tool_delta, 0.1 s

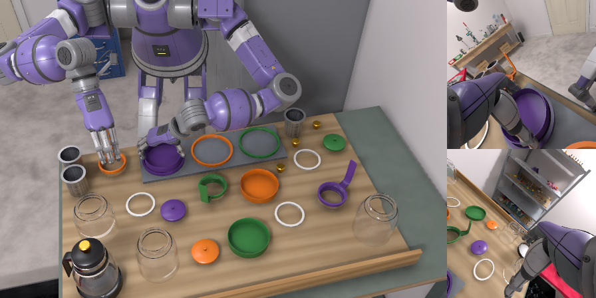R -283 849 797, 0 100 0, 39 0 -92, 96, tips 15 -12 123, 21 106 124, 4 106 125, -13 107 122. L -187 1070 959, -3 100 6, 99 3 -12, 96, tips 15 15 122, 21 -106 124, 4 -106 125, -12 -102 121. Base. Camera 1125, 0 74 67, 100 0 0

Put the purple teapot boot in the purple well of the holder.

R500500500t500500500i500500500m500500500r500500500 L500500507500500500495t499480504i499513504m501507501r501505501 B500500500
